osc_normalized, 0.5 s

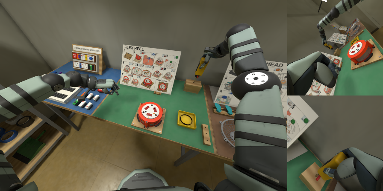R 673 -404 210, 6 15 -99, 97 -25 2, 35, tips 20 18 104, 17 66 105, 2 65 105, -11 62 102. L 511 120 147, 8 -42 -90, -15 89 -43, 0, tips 18 -37 68, 14 -41 105, 5 -36 62, -9 -34 56. Base. Camera 136 -4 520, 69 -4 -72, -6 -100 0

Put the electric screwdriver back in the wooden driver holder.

[-0.008, -0.005, -0.148, 0.000, 0.000, 0.000, 0.52, 0.009, -0.005, 0.006, 0.000, 0.000, 0.000, 0.000, 0.000, 0.000, 0.000, 0.000, 0.000, 0.000, -0.003, 0.000, 0.000, 0.000, 0.000, 1.00, 0.000, 0.000, 0.000, 0.000, 0.000, 0.000, 0.000, 0.000, 0.000, 0.000, 0.000, 0.000, 0.000, 0.000, 0.000]
